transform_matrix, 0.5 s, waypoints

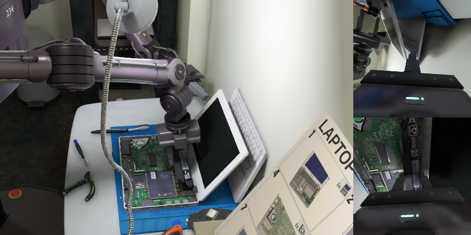R 560 68 58, 8 3 -100, 93 35 9, 40. L 582 316 119, 72 -68 -15, 63 73 -27, 0. Base. Camera 718 -893 916, -14 79 -59, 98 21 4
right matrix: -0.347 0.934 0.083 0.560 0.938 0.346 0.032 0.068 0.002 0.089 -0.996 0.058; gripper: 0.040
left matrix: -0.291 0.626 0.723 0.582 -0.106 0.730 -0.675 0.316 -0.951 -0.273 -0.146 0.119; gripper: 0.000
base: 0.000 0.000 0.000

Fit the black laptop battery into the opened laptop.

right matrix: -0.347 0.934 0.086 0.560 0.938 0.346 0.035 0.069 0.003 0.093 -0.996 0.060; gripper: 0.033
left matrix: -0.268 0.640 0.720 0.584 -0.100 0.725 -0.682 0.314 -0.958 -0.255 -0.130 0.119; gripper: 0.003
